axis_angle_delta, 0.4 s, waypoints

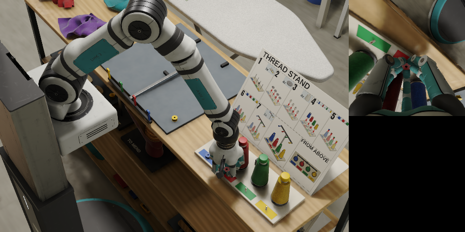R 404 -354 881, 10 1 -99, 27 96 4, 14, tips 0 -16 146, 14 -4 146, 10 10 144, -10 12 146, -16 -5 146. Base. Camera -344 -1069 2259, 41 54 -74, 80 -60 0

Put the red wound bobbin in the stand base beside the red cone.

position: 0.0 -0.1 -1.1; rotation: -0.77 -0.36 0.53 0.1; gripper: 0.0; thumb: 0.0 0.8 -0.4; index: -0.9 0.2 -0.4; middle: -0.8 -0.7 -0.6; ring: 0.7 -0.8 -0.6; little: 1.2 0.2 -0.6
base: 0.0 0.0 0.0
